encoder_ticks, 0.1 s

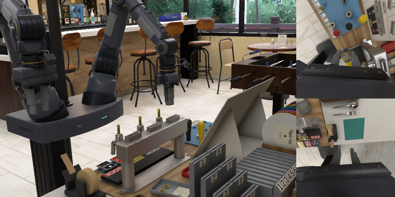R joints 1 15 -22 86 -14 73 -19, 430 -412 312, 0 0 -100, 0 -100 0, 30. L joints -36 31 -39 108 -2 47 62, 432 196 191, 0 1 -100, 86 -51 0, 31. Torso joints 573. Base. Camera 1292 -952 579, -63 74 -25, 77 64 -4
2059,2215,1799,3026,1889,2880,1836,30,1639,2399,1607,3281,2022,2580,2755,31,573,0,0,2048

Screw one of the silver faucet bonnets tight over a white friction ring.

2060,2215,1799,3026,1889,2880,1835,30,1536,2437,1596,3234,2061,2635,2934,0,573,0,0,2048
